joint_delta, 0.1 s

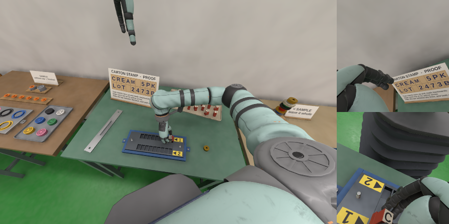R joints 63 47 -70 106 134 -109 -28, 332 -153 61, -3 -38 -92, -74 63 -24, 13, tips 12 26 104, 21 51 105, 6 52 105. L joints 143 31 -96 77 -101 93 -134, 462 -74 471, 0 0 -100, -100 0 0, 81, tips 13 10 103, 20 -89 104, 5 -89 105. Torso joints 298. Base. Head -23 47. Camera 104 -32 572, 58 -27 -77, -39 -92 3

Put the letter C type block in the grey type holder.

R494498500497491503495487t502510497i498494498m500495498 Li500500500m500500500 B500500500
